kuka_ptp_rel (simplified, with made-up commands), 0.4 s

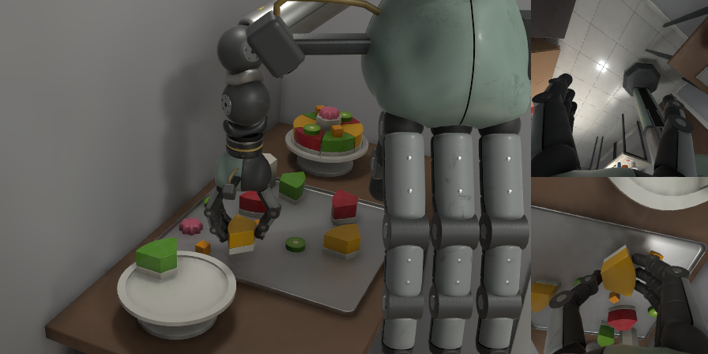R joints 62 55 -90 86 -66 -14 131, 491 -369 65, 0 0 -100, 97 -22 0, 43, tips 0 -32 145, 23 26 147, 0 29 147, -23 26 146. L joints -10 137 23 116 -71 43 -132, 430 358 515, 0 0 -100, 0 -100 0, 126, tips 0 76 145, 23 -74 147, 0 -74 147, -23 -74 147. Torso joints 863. Base. Camera 542 699 741, -7 -88 -47, -100 6 4

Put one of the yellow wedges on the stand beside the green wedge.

R: PTP_REL {A1 9.44, A2 -5.11, A3 -0.85, A4 0.03, A5 -7.71, A6 3.06, A7 2.76}
R: GRIP(27.1)
R: SET_middle({middle_x 0.0, middle_y -1.2, middle_z -0.8})
L: PTP_REL {A1 -0.29, A2 0.09, A3 -0.02, A4 -0.25, A5 0.11, A6 -0.03, A7 -0.10}
